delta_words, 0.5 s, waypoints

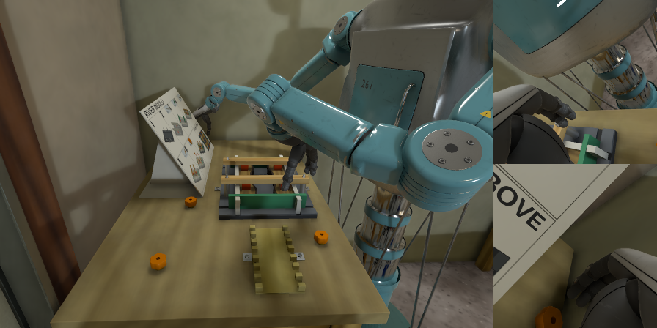R -199 378 1190, 4 99 17, -97 0 26, 44, tips 15 17 125, 21 76 125, 4 76 125. L 130 288 563, 1 100 0, -67 0 -74, 96, tips 15 9 124, 22 -103 125, 4 -103 126. Base. Camera 431, 1 41 91, 100 -2 0

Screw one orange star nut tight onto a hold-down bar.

R right 2 down 30 tipaway 0 close 10t500506500i500495500m500496500 Lt500499500i500500500m500500500
